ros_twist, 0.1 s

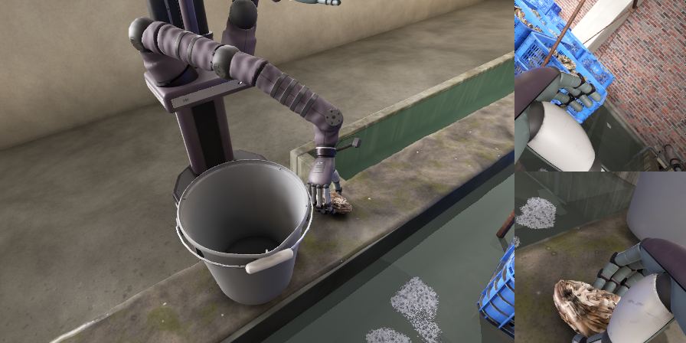R 750 83 26, 30 13 -94, 42 -91 1, 54, tips 16 4 140, 21 72 141, 4 74 141, -13 77 136, -27 73 121. L 529 147 573, 78 -62 -8, -62 -78 -9, 114, tips 15 24 137, 21 -109 141, 4 -109 141, -13 -110 136, -28 -111 118. Camera 1179 -396 685, -69 35 -64, 52 85 -9

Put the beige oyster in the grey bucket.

right_twist: {linear: {x: 0.005, y: 0.000, z: 0.068}, angular: {x: 0.00, y: 0.00, z: 0.00}}
right_gripper: {position: 0.036}
right_thumb: {thumb_x: 0.000, thumb_y: 0.000, thumb_z: 0.000}
right_index: {index_x: 0.000, index_y: -0.022, index_z: -0.012}
right_middle: {middle_x: 0.000, middle_y: 0.000, middle_z: 0.000}
right_ring: {ring_x: 0.000, ring_y: 0.000, ring_z: 0.000}
right_little: {little_x: -0.002, little_y: -0.012, little_z: 0.001}
left_twist: {linear: {x: 0.000, y: 0.000, z: 0.000}, angular: {x: 0.00, y: 0.00, z: 0.00}}
left_gripper: {position: 0.114}
left_thumb: {thumb_x: 0.000, thumb_y: 0.000, thumb_z: 0.000}
left_index: {index_x: 0.000, index_y: 0.000, index_z: 0.000}
left_middle: {middle_x: 0.000, middle_y: 0.000, middle_z: 0.000}
left_ring: {ring_x: 0.000, ring_y: 0.000, ring_z: 0.000}
left_little: {little_x: 0.000, little_y: 0.000, little_z: 0.000}
